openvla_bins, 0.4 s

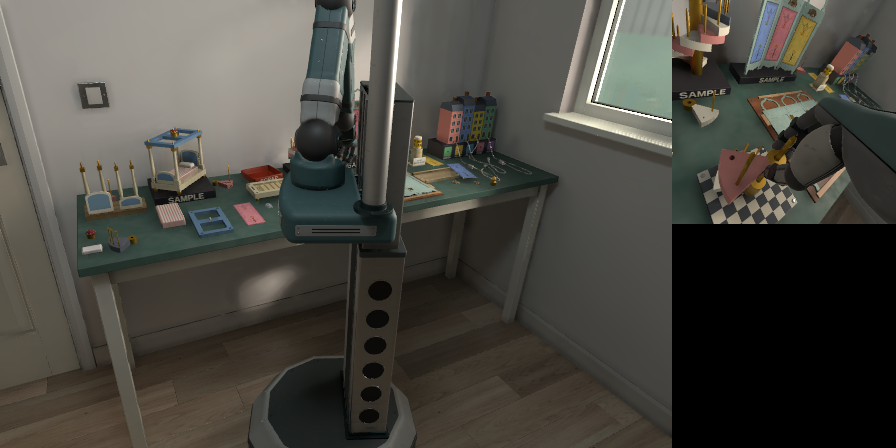R 19 -210 1617, -24 78 57, 52 -39 76, 18, tips 15 27 125, 21 61 126, 4 59 126. Base. Camera 1479, 3 -89 -45

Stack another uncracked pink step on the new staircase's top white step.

128 133 131 128 129 128 6 128 129 128 128 128 128 128 128 128 128 128 128
